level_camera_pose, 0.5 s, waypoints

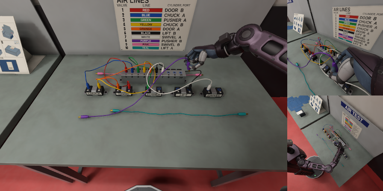R 171 334 429, -57 77 -27, -33 8 94, 3, tips 15 27 90, 15 48 92, 5 38 53, -8 36 47, -18 35 43. Base. Head 0 50. Camera 531, 0 77 64, 100 0 0
R543583357443577473467508594003t500500500i500500500m500500500r500500500l500500500 B500500500 E500500

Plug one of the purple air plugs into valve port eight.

R542584358443577473467508594000t500508497i502491495 B575413621 E501500
